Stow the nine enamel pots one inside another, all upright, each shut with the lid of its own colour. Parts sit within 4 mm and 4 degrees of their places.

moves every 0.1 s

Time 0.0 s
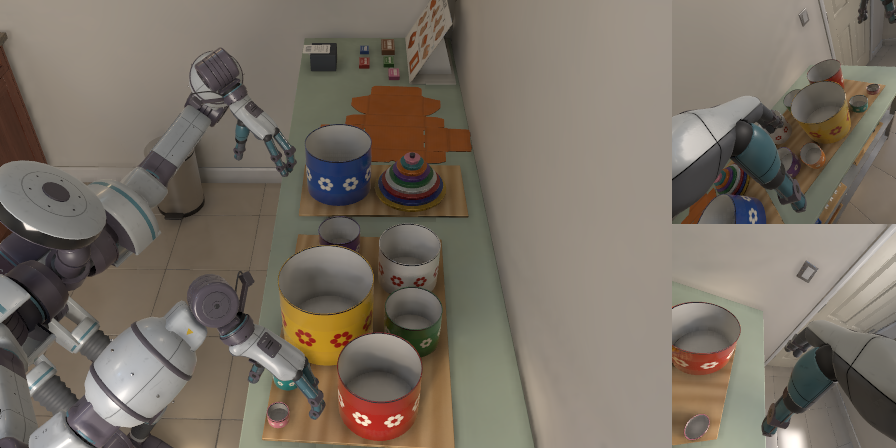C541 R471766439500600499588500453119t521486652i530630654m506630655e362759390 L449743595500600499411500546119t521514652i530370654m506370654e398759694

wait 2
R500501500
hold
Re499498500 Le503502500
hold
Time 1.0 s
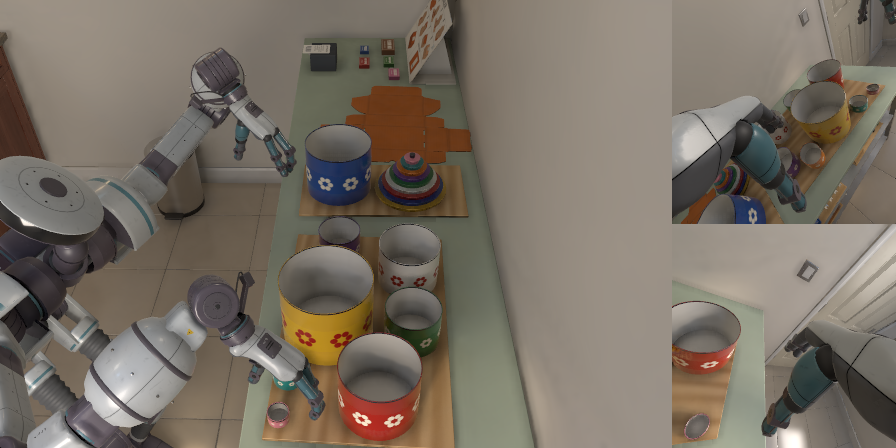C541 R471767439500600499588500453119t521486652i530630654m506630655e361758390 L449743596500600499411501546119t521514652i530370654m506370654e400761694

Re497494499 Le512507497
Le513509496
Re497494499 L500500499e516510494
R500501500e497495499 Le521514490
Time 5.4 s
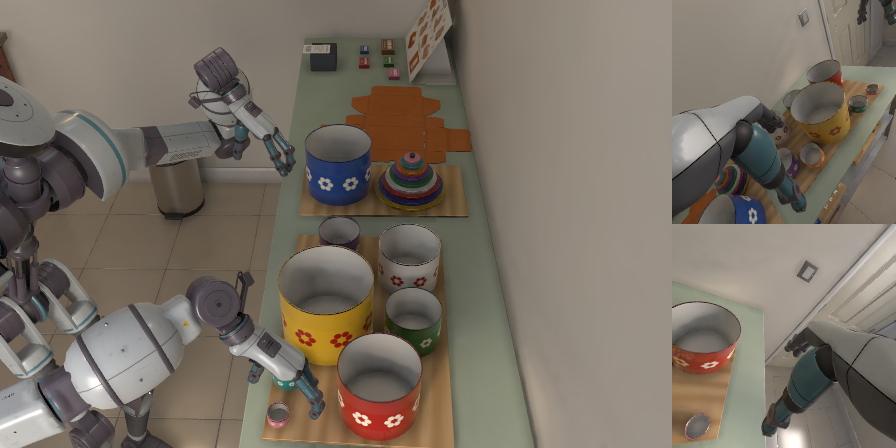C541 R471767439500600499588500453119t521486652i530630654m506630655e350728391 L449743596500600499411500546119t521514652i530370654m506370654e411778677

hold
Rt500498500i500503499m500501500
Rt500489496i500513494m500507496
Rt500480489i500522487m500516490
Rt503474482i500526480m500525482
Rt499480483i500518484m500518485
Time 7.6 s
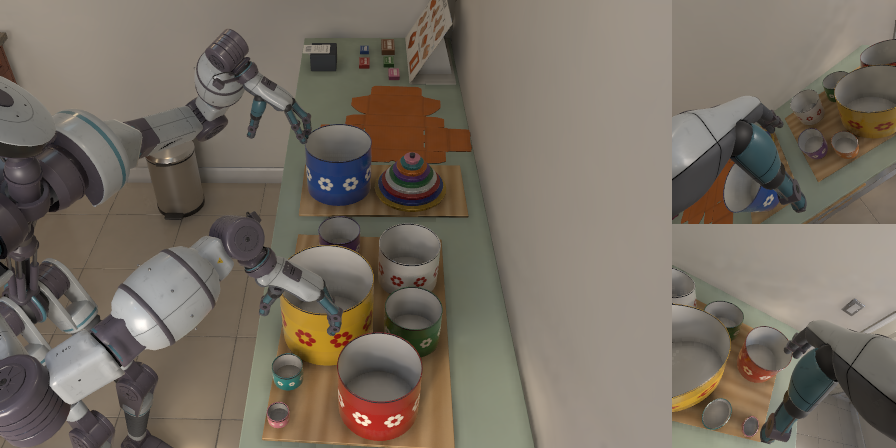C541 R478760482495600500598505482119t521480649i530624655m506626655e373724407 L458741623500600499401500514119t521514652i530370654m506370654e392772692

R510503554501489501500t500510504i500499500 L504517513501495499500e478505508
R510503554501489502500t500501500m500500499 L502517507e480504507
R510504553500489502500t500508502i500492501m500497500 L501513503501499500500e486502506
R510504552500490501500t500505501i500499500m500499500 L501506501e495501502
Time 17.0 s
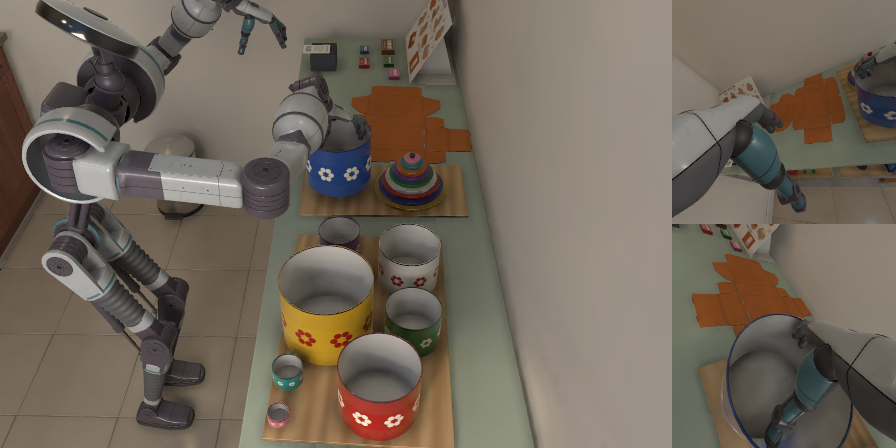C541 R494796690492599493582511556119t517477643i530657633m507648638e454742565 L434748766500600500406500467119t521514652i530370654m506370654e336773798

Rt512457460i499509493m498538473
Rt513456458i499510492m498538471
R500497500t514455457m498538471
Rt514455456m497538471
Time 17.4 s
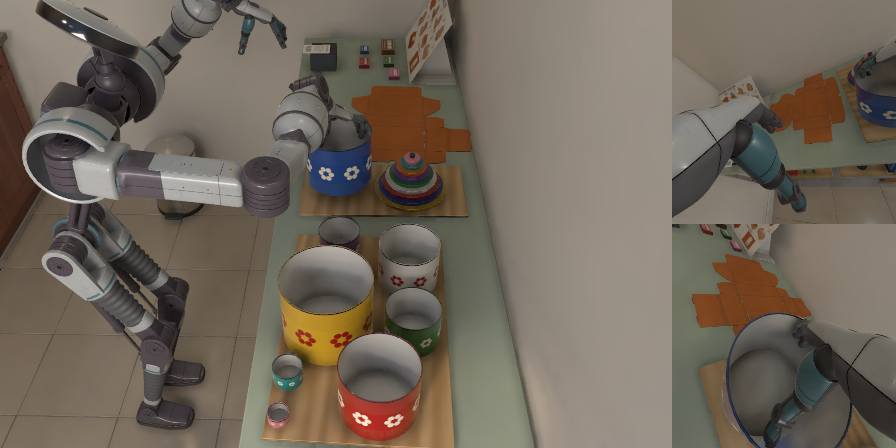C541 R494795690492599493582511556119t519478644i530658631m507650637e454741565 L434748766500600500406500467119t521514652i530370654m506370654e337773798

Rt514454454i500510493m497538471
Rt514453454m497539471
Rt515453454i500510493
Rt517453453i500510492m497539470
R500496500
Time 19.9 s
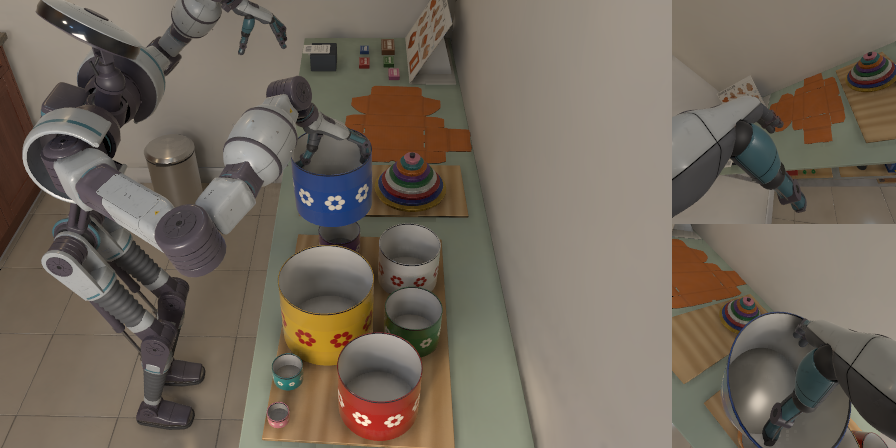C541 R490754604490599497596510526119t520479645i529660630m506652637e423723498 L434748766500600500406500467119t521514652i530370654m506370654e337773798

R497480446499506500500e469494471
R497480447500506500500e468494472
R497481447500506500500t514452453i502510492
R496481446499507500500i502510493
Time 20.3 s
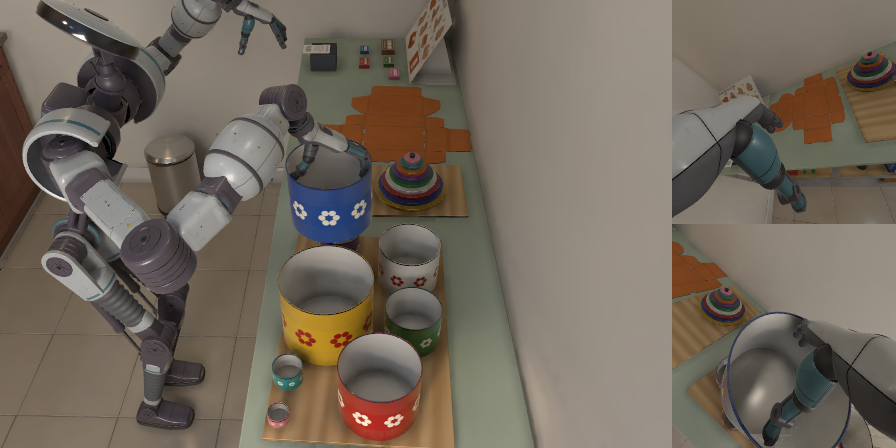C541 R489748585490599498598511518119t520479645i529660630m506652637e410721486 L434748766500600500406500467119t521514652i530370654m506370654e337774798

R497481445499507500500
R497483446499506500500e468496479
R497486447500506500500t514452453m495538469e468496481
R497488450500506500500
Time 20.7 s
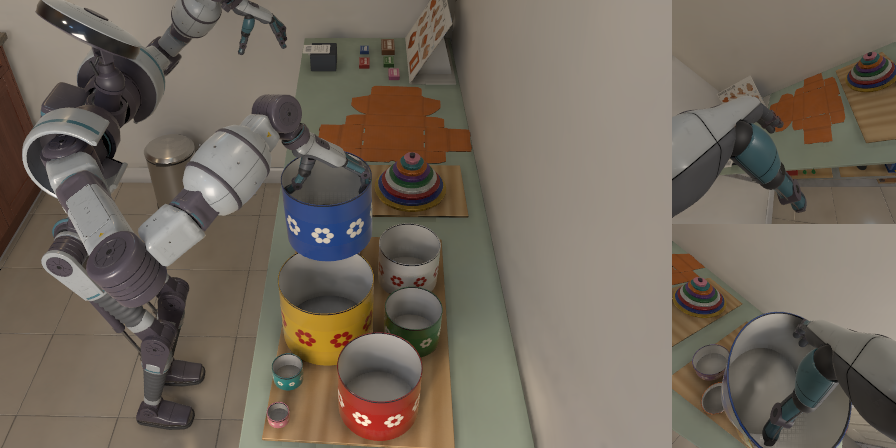C541 R488741560489599499599511508119t520479645i529660631m506652637e397721477 L434748766500600500406500467119t521514652i530370654m506370654e337773798

R497494454499505500500i502510492
R497500460499504500500
R498503466499504499500t513452453
R498507472500504499500i503510492
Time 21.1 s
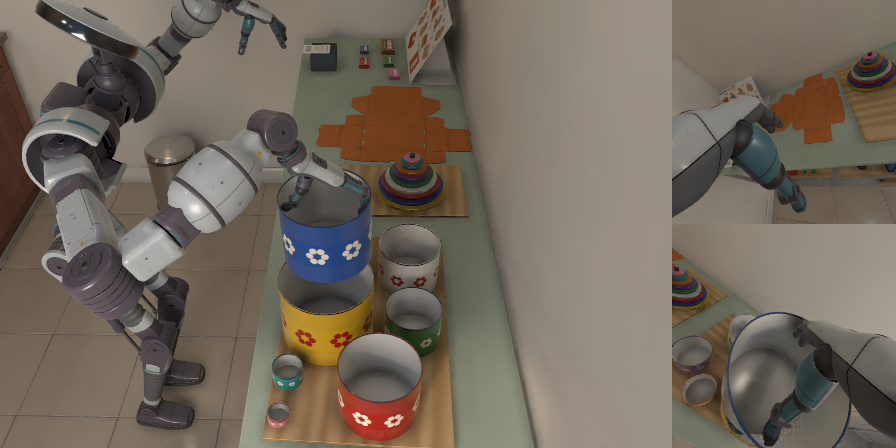C541 R487742543489599499599511502119t520479645i529660631m506652637e386723471 L434748766500600500406500467119t521514652i530370654m506370654e336773798

R498514479500503500500
R498517484499502500500
R499518491
R500515496t514452453m494538469e493501497
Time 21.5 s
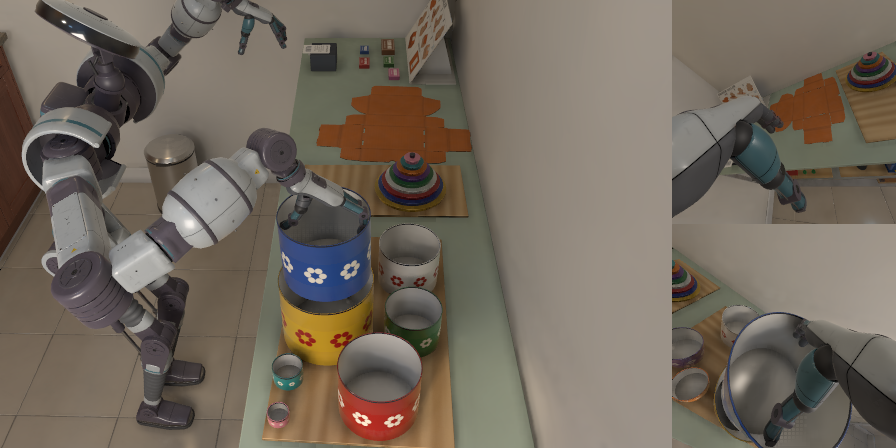C541 R487750537489599499599511500119t519479645i529660631m506652637e381726469 L434748766500600500406500467119t521514652i530370654m506370654e336773798

R500507499t514452454e497499499
R499500500
hold
Ri504510492
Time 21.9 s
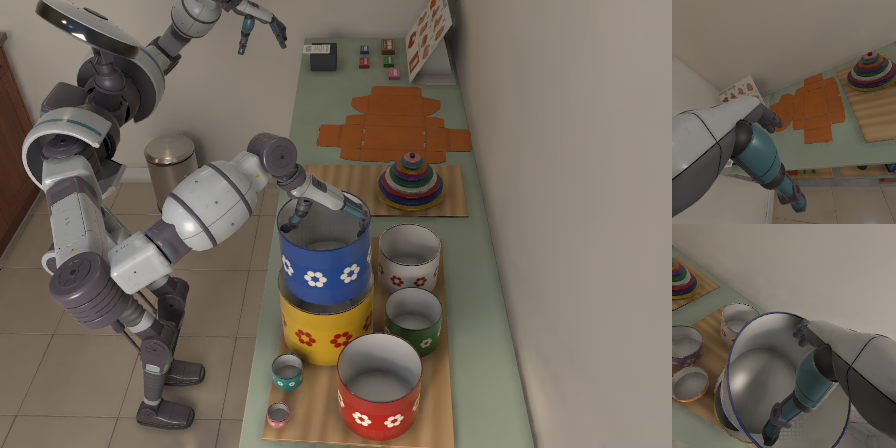C541 R487752537489599499599511500119t520479645i530660630m506652638e380726468 L434748766500600500406500467119t521514652i530370654m506370654e337773798

hold
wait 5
R499501500
R499506500499500501500
R498510500
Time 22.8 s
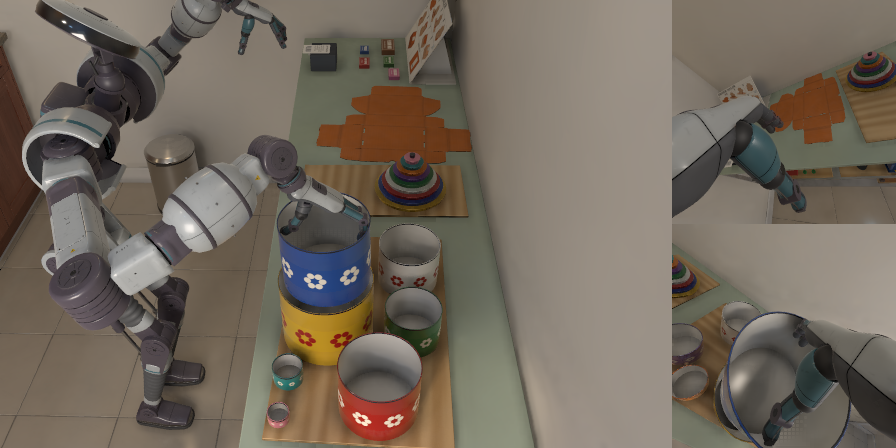C541 R486754537488599498599512500119t520479645i530660630m506652638e380727468 L434748766500600500406500467119t521514652i530370654m506370654e337773798

R499511501
R499514501i504510492
R499518500m493537469
R499524500t512452454
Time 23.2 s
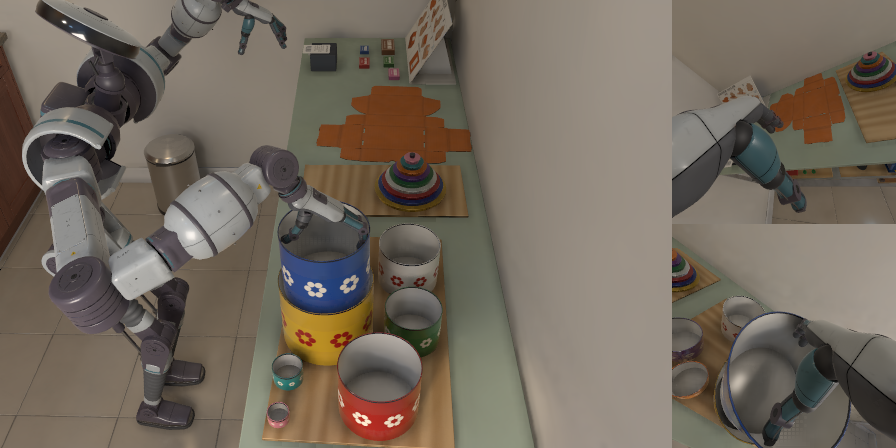C541 R486762537488599498599512500119t520479645i530660630m506652638e379729468 L434748766500600500406500467119t521514652i530370654m506370654e337773798

R499529500
R499533500
R500534500e496506499
R500534501
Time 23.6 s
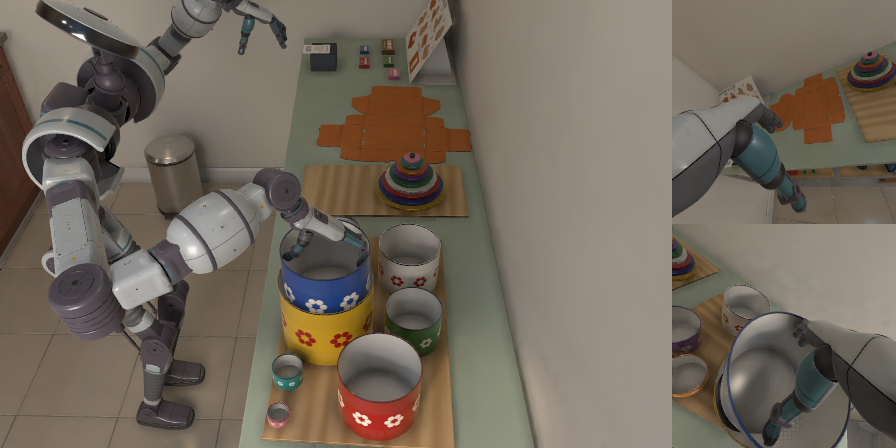C541 R486777537487599498599513500119t520479645i530660630m506652638e377733467 L434748766500600500406500467119t521514652i530370654m506370654e337773798

R499533501
R499534501
R499534500
R499533500
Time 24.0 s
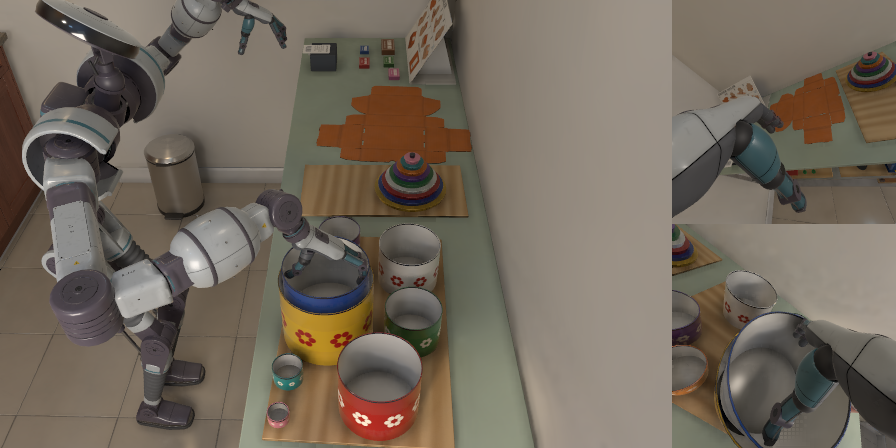C541 R486792537487599498599513500119t520479645i530660630m506652638e376737467 L434748766500600500406500467119t521514652i530370654m506370654e336773798

R499530500
R499525500i505510492e499504500
R500518500m492537469
R500511500
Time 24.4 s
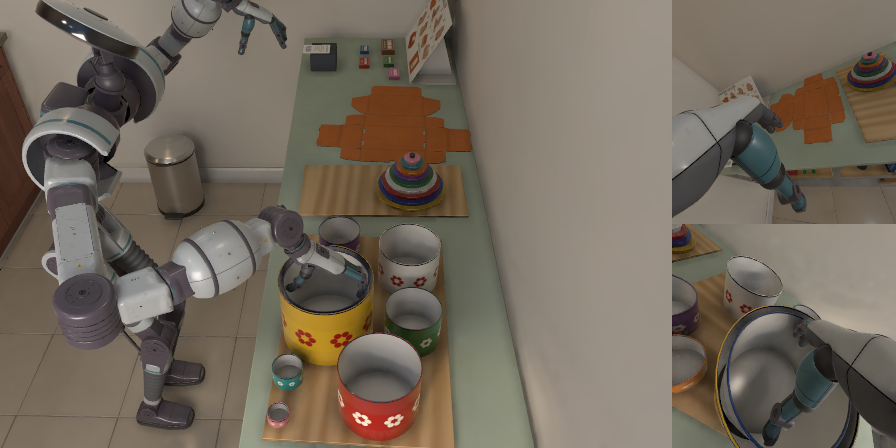C541 R486802537487599498599513500119t520479645i530660630m506652638e376739467 L434748766500600500406500467119t521514652i530370654m506370654e337773798

R499507501i505510493
R499502501
Rt511452454
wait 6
Rt510455461i504508494m493533476
R500498500t504477489i501498503m498508498
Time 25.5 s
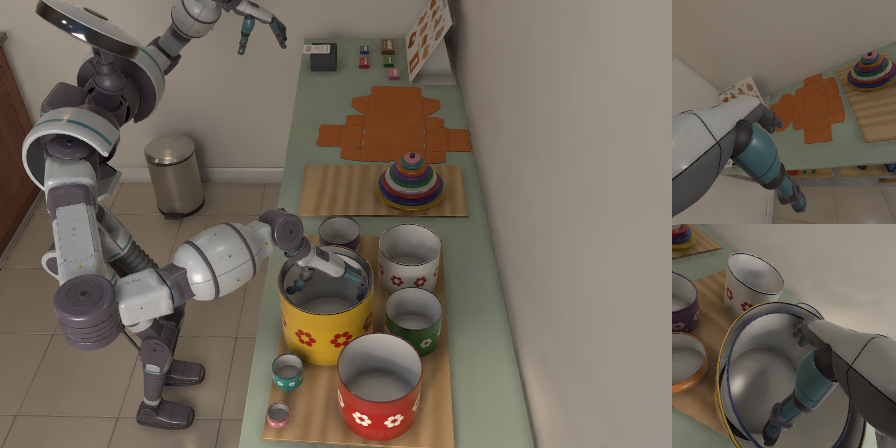C541 R486804537487599498599513500119t520479645i530660631m506652638e376740467 L434748766500600500406500467119t521514652i530370654m506370654e337773798

R501498499t502488496i501493507m499499504
R502499499t500494498i500490509m500495506
Rt500498499i499488510m500493506
R501501499i499488509m500491507
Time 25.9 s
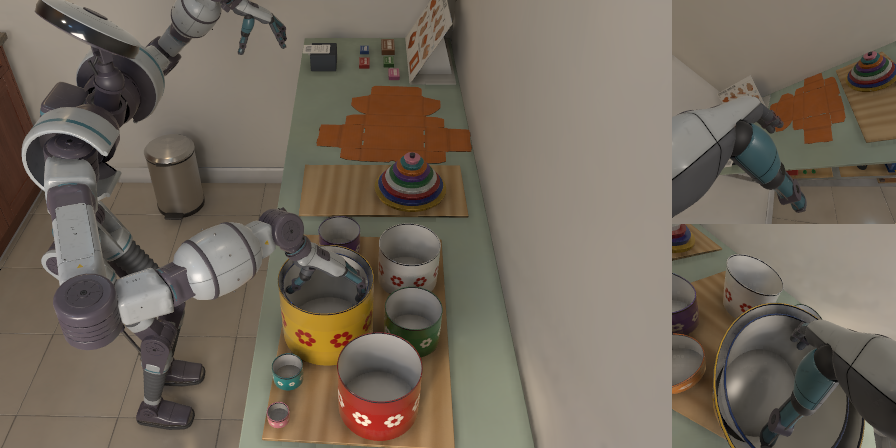C541 R487804537488599498599512500119t522475645i530650640m506646645e376740467 L434748766500600500406500467119t521514652i530370654m506370654e336773798

R501501499t500501501i500488509m500489508
R501500499t500503502i500488508m500493504
Rt500505503i500490507m500495503
Rt500506504i500494503m500496502
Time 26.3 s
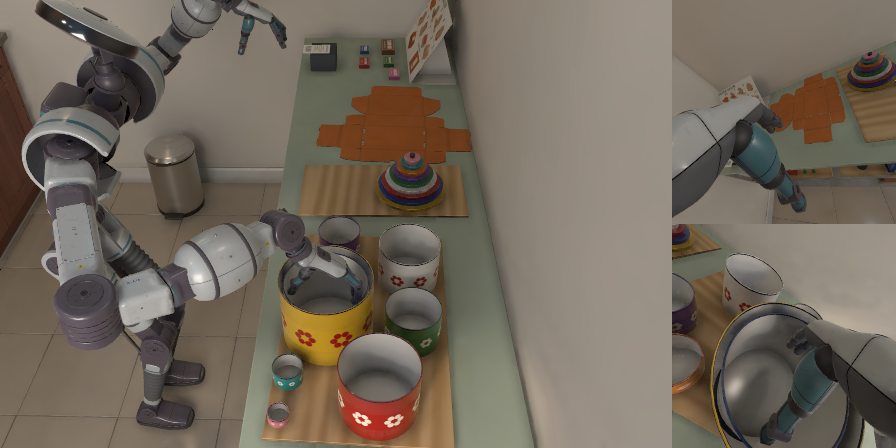C541 R487804537488599498599512500119t522478647i530638649m506636651e376740467 L434748766500600500406500467119t521514652i530370654m506370654e337773798

Rt500503501i500495501m500498501
Rt500516503i500486504m500492502
Rt500501500i500502499m500499500
R500498500t500497500i500501500m500500501
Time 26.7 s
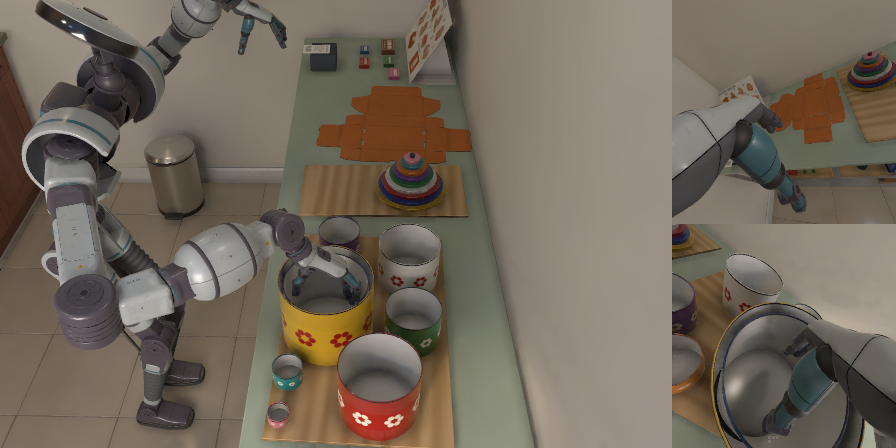C541 R487804537488599498599512500115t522490651i529621656m506630654e376740467 L434748766500600500406500467119t521514652i530370654m506370654e337773798

R500487500t500496501i500502499m500499501
R500474500t500503502i500495499m500494501
R500459500t500509503i500491500m500490501
R501453499t500511502i500491499m500489500e502486500
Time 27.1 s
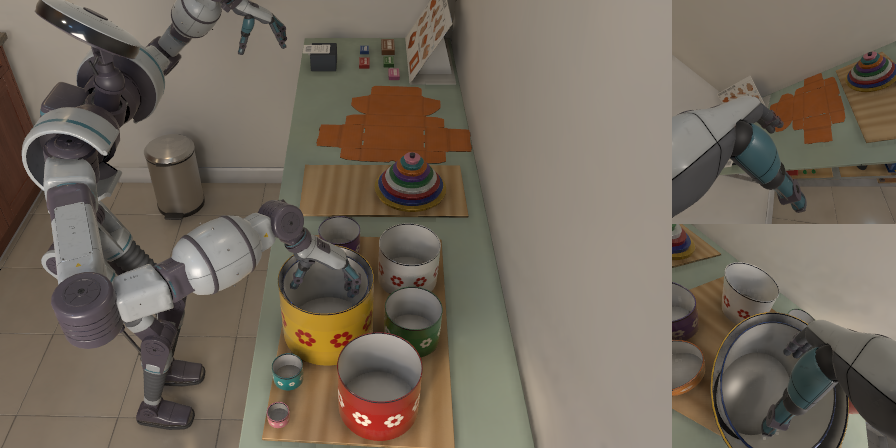C541 R487795537488599498599512500114t522488652i529619655m506625654e376738467 L434748766500600500406500467119t521514652i530370654m506370654e337773798

R503458496t500510501i500490500m500489500e502486500
R505470491t500510500i501496500m500489500
R509480482500500501500t500509500i501497500m500495500
R515485472t500504500m500495500
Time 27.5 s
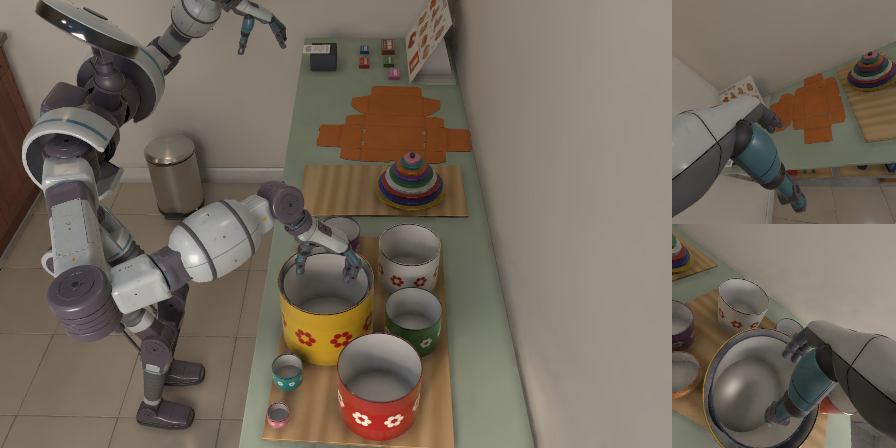C541 R489782534488599498599512500092t522499653i530611655m506613655e376734467 L434748766500600500406500467119t521514652i530370654m506370654e337773798

R520490462500500501500t499505500
R523494454500500501500t500503500i500498500m500499500
R526497449500500501500t500512500i499492500m500497499
R527499448500500501500t500501500i499500500m500499500e506498502
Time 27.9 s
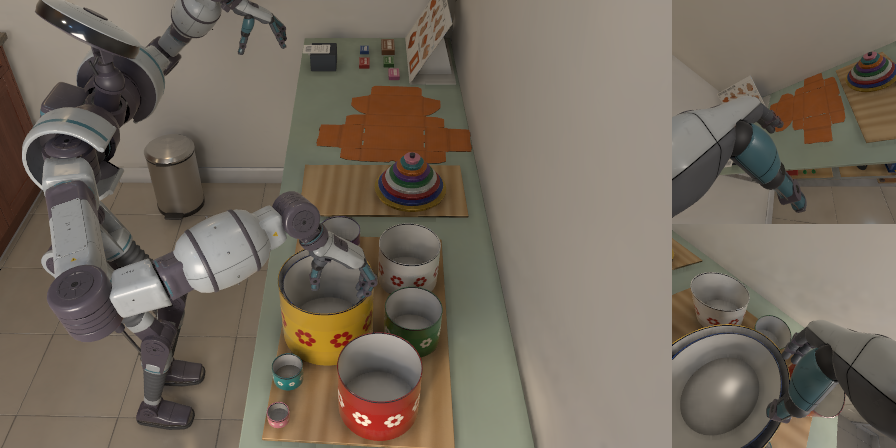C541 R497778518486599498599514500084t521505653i530609655m506611654e377734467 L434748766500600500406500467119t521514652i530370654m506370654e337773798

R527502449500500501500t499500500i500502500e508498503
R526503451500500501500t500497500e510499504
R523504455t500499500
R521506459
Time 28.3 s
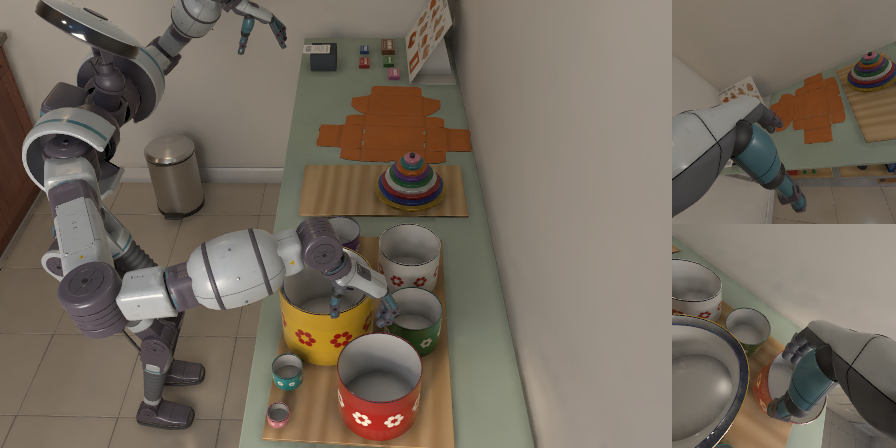C541 R509779495484599499599516501082t521507653i530609655m506610654e382733469 L434748766500600500406500467119t521514652i530370654m506370654e337773798

R518507465
R516508470500500500500
R512510475
R510513481
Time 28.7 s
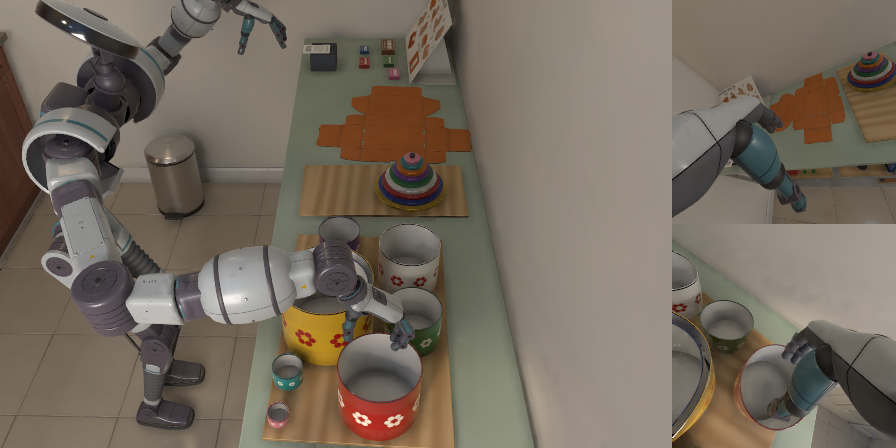C541 R516782482483599500599517501082t521507653i530609655m506610654e387735471 L434748766500600500406500467119t521514652i530370654m506370654e337773798

R507515487499500500500
R504514492
R502509496
hold
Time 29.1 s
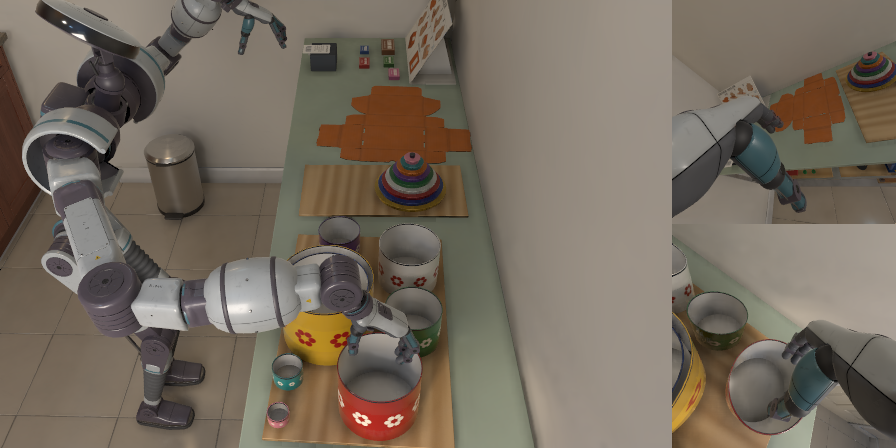C541 R518787478483599500599517501082t521507653i530609655m506610654e388737472 L434748766500600500406500467119t521514652i530370654m506370654e337773798

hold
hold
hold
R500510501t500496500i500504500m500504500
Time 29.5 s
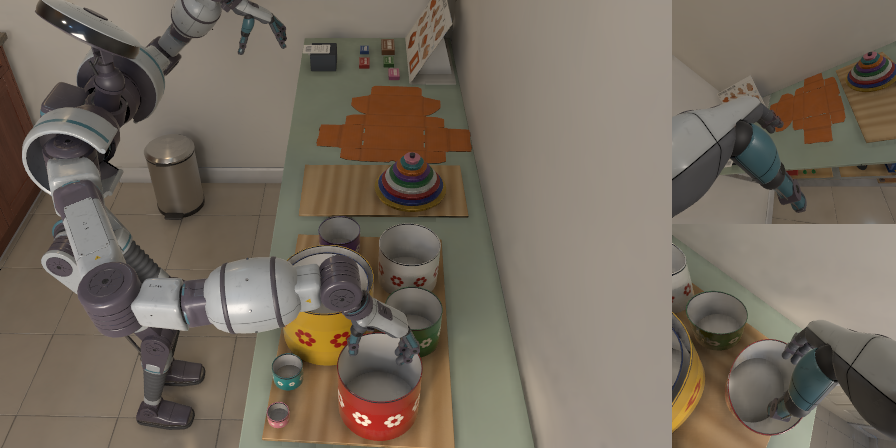C541 R518787478483599499599517501082t521507653i530609655m506610654e388737472 L434748766500600500406500467119t521514652i530370654m506370654e337773798

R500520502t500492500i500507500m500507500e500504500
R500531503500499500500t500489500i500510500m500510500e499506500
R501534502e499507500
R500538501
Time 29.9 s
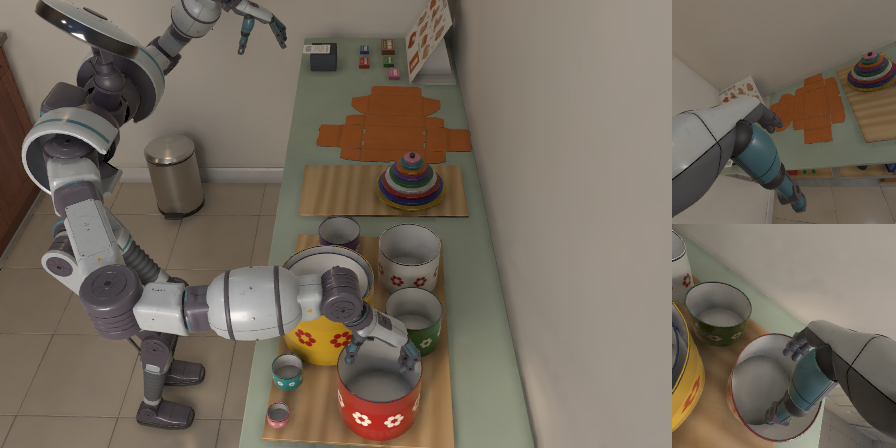C541 R518798479483599499599517502102t521497653i530619655m506619655e388739472 L434748766500600500406500467119t521514652i530370654m506370654e337773798

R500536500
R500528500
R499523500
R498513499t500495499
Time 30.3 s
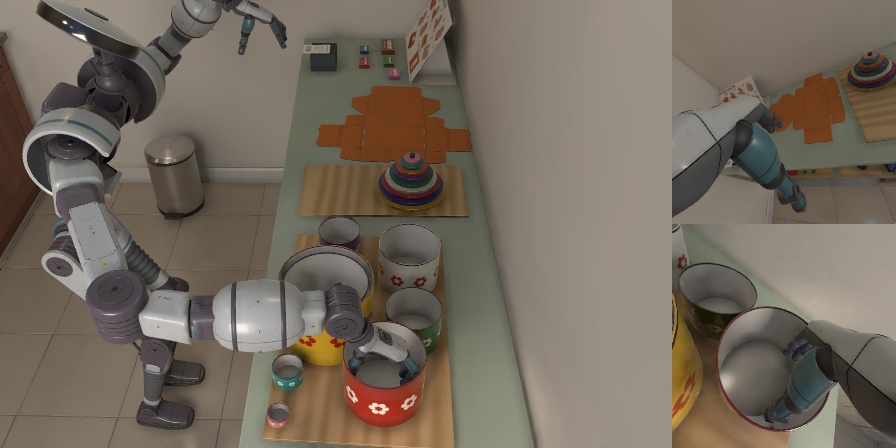C541 R519810480483599499599517502098t523502655i530620655m507619655e389744473 L434748766500600500406500467119t521514652i530370654m506370654e337773798

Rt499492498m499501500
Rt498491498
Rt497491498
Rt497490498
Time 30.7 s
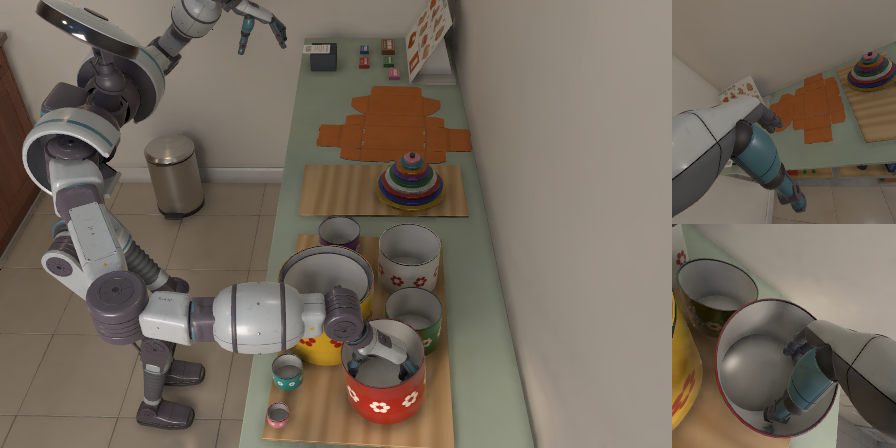C541 R518812480483599499599517502099t523500654i530620655m506620655e389744473 L434748766500600500406500467119t521514652i530370654m506370654e337773798

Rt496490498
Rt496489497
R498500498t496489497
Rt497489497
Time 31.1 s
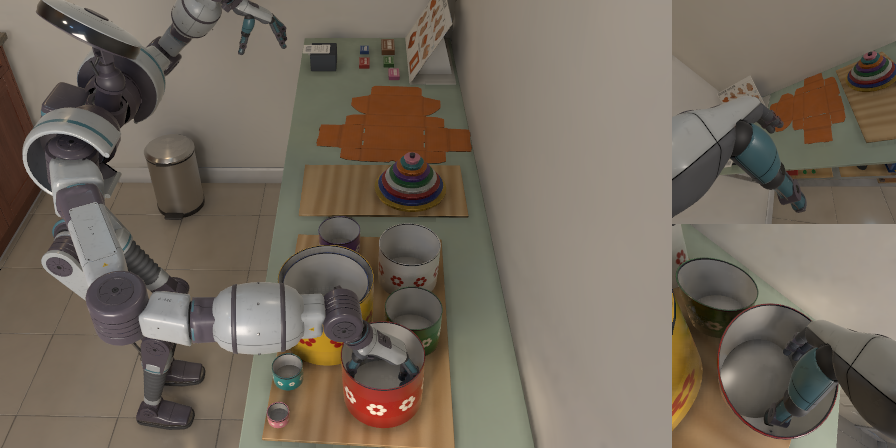C541 R518812480483599499599517502103t522497653i530620655m506620655e389744473 L434748766500600500406500467119t521514652i530370654m506370654e337773798

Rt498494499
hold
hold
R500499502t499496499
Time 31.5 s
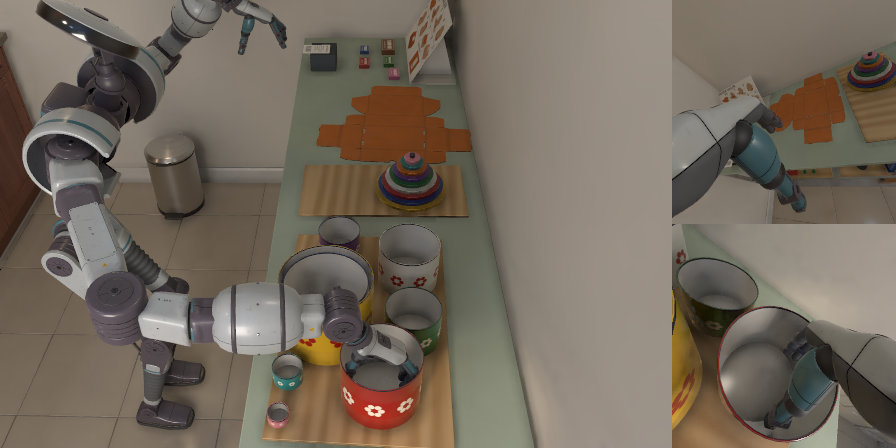C541 R518812480483599499599517502106t520493653i530620655m506620655e389744473 L434748766500600500406500467119t521514652i530370654m506370654e337773798

R501499506
R502499510t500497499
R503499512t500499500
R503499511t501504501
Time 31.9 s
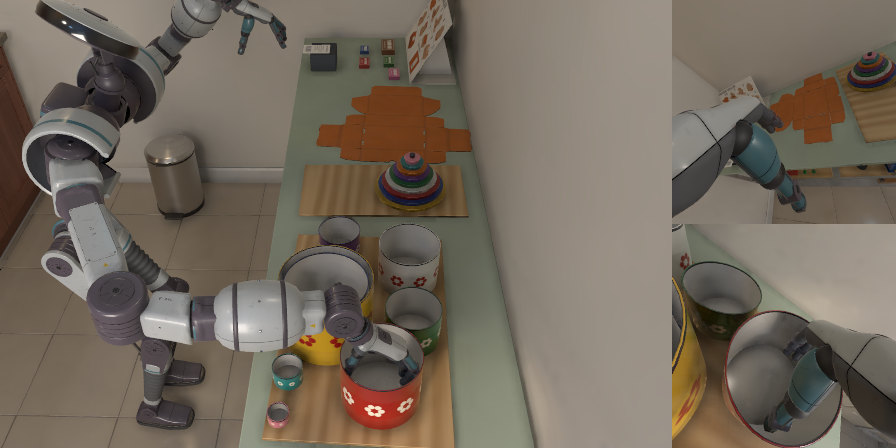C541 R519812483483599499599517502109t520490652i530620655m506620655e389744473 L434748766500600500406500467119t521514652i530370654m506370654e337773798

R502499508t502505501
hold
R500500501
hold
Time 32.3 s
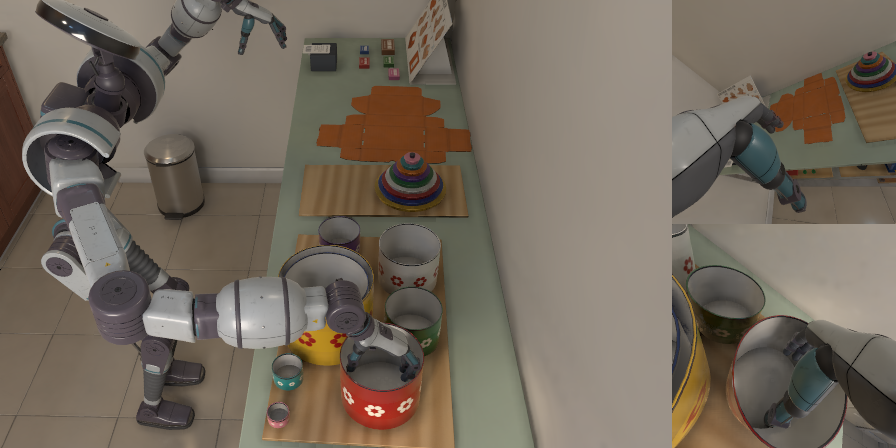C541 R519812485483599499599517502104t521495653i530620655m506620655e390744473 L434748766500600500406500467119t521514652i530370654m506370654e337773798

hold
R499500500t500497500i500504500m500503500
R498500500t500494500i500507500m500507500
R498500500t500491499m500510500
R497500500t500491497i500509497m500511498
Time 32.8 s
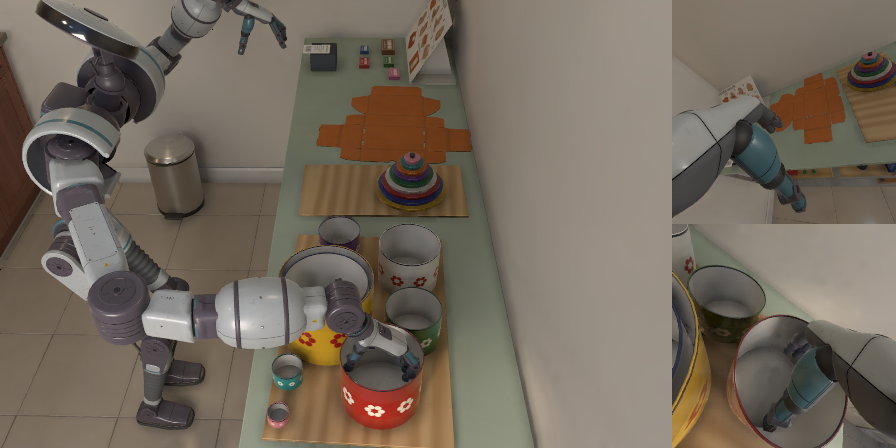C541 R519812485483599499599517502115t521490653i530626655m506625655e390744473 L434748766500600500406500467119t521514652i530370654m506370654e337773798

R497500500t500489495i500510495m500511496
R497500500t499486492i500510494m500511494
R496501500t501480489i500510494m500511493
Rt503473484i500514491m500515489
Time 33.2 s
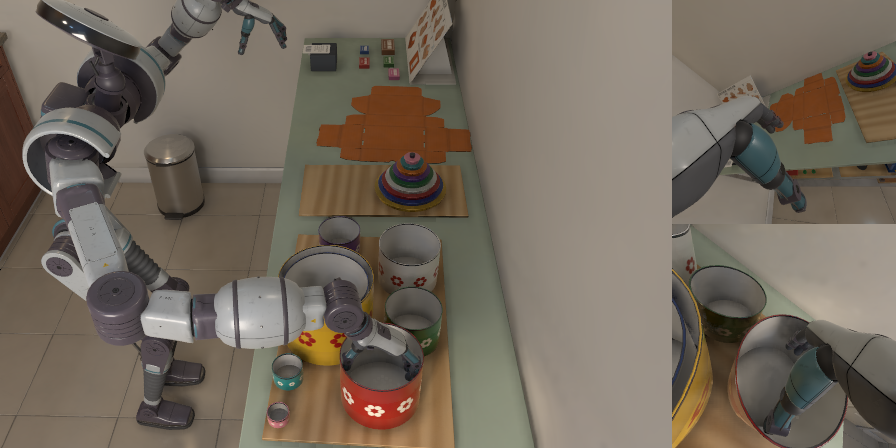C541 R518812486483599499599517502119t520488650i530636650m506634651e389744473 L434748766500600500406500467119t521514652i530370654m506370654e337773798

R496500499t504465479i500514490m500516488
R496499499t499460472i500514489m499524483
R497499500t494454461i500513488m498533475
R497499500t496448455i500511490m498536474
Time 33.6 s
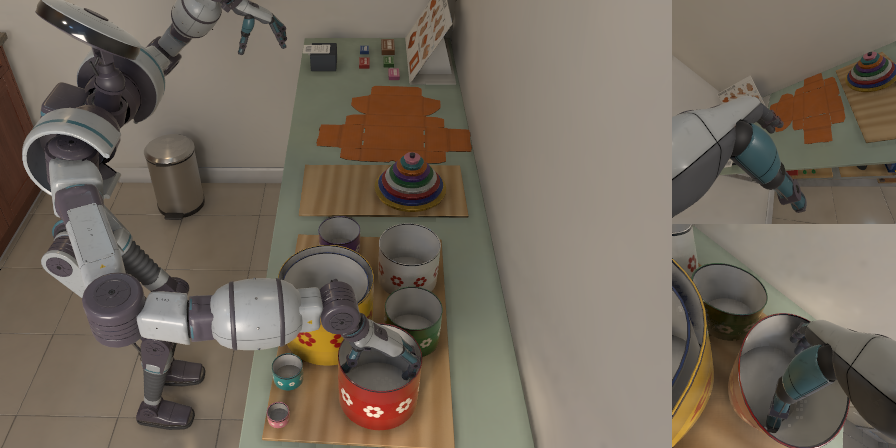C541 R517813485483599499599517502119t517493650i530651638m508633646e387744472 L434748766500600500406500467119t521514652i530370654m506370654e337773798

R499497500t501443452i500510491m497537472
R500495501t501440450i500509492m497537473
R500490501t500438448i500510491m496538473
R500485501t497439449i500511491m496539473
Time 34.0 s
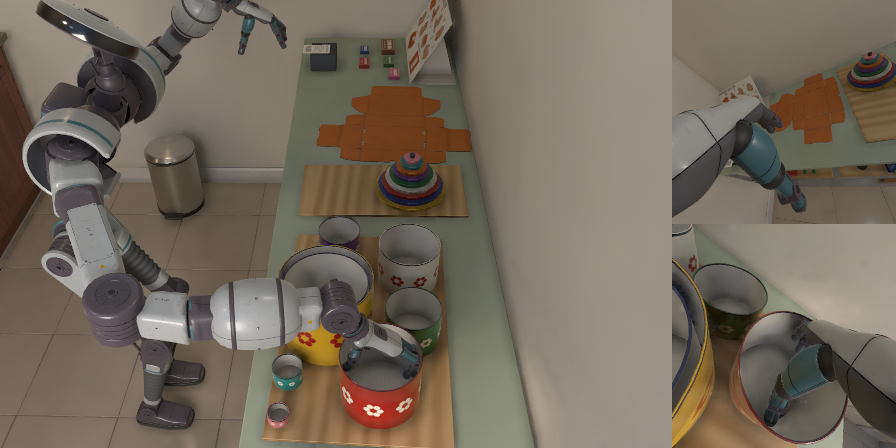C541 R516812485483598499598517502119t523497652i530654634m508635643e387744472 L434748766500600500406500467119t521514652i530370654m506370654e337773798

R500479500t495437448i501512491m496539473e499490499
R500477501t493438449i501513491m495538473
R500478500t489438449i501513491m495538473
R499485500t491436447i501513490m494537473
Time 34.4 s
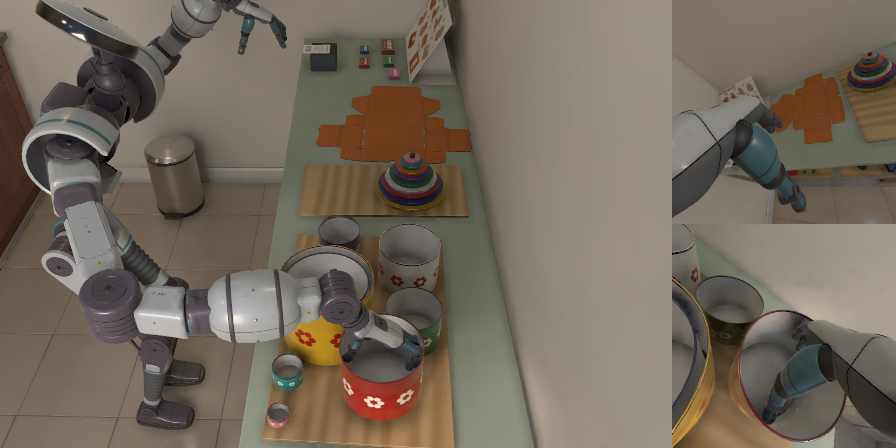C541 R516805485483599499599517502119t526499652i530656633m508640643e387741472 L434748766500600500406500467119t521514652i530370654m506370654e337773798

R500491500t489437449i501513490m494536473
R500495501i501513490m493534473
Rt491435447i501513490
Ri502512490
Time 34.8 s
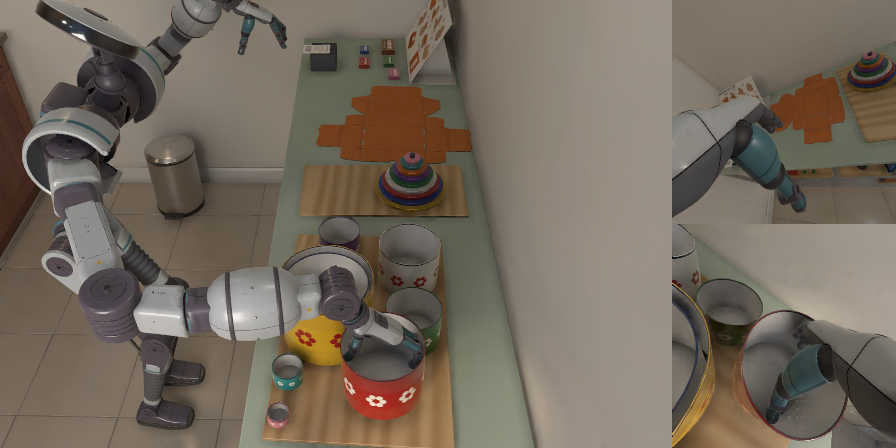C541 R516802485483598499598517502119t521501653i529659631m507646641e387740472 L434748766500600500406500467119t521514652i530370654m506370654e337773798

Rm494530474
Ri503511491m494529475
hold
Rt493433447i504510492m494528475
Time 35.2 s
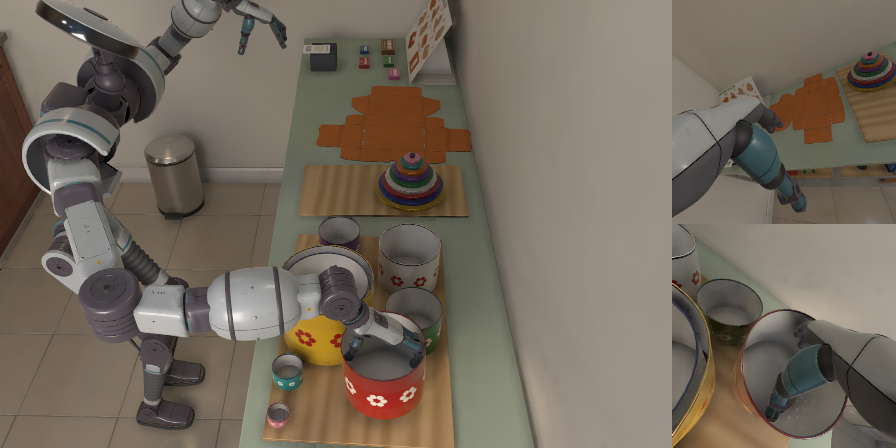C541 R516802485483598499598517502119t522503653i528661630m506648640e387740472 L434748766500600500406500467119t521514652i530370654m506370654e337773798

Ri504509492m494528475
R499496500i504508492
R499489500i505508493m493529475
R500480500i505508493
R500468501i505508493
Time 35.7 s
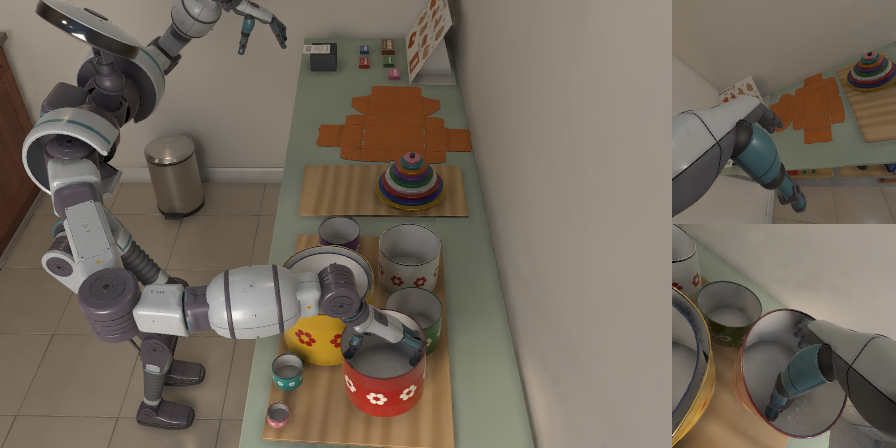C541 R516799485483598499598517502119t523503653i529661629m506648639e387740471 L434748766500600500406500467119t521514652i530370654m506370654e337773798

R499459503t492432447i505507494m493530475
R497450504i505507494
R496446505e500482499
R495443507e502481500
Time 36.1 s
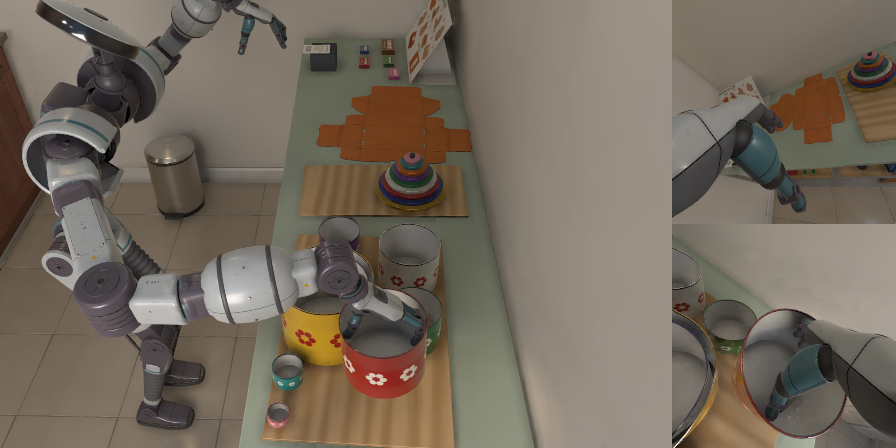C541 R515781486483599499599517501119t523503653i530661629m506649639e387735471 L434748766500600500406500467119t521514652i530370654m506370654e337773798

R494444511i504507495e503483501
R492444515500500500500t492432447e502483501
R490447517m493528475e502483501
R487449521i504506495e502484501
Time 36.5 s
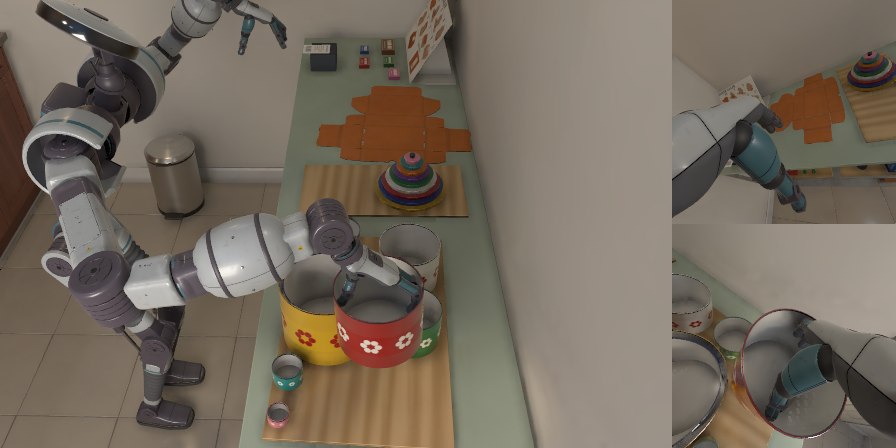C541 R512759491482598499598518501119t523503653i530661629m506649640e387728471 L434748766500600500406500467119t521514652i530370654m506370654e337773798

R485451526500500500500e500485501
R481457532t492432447i504505496
R478463536499500501500i503505496m492528475
R476471540
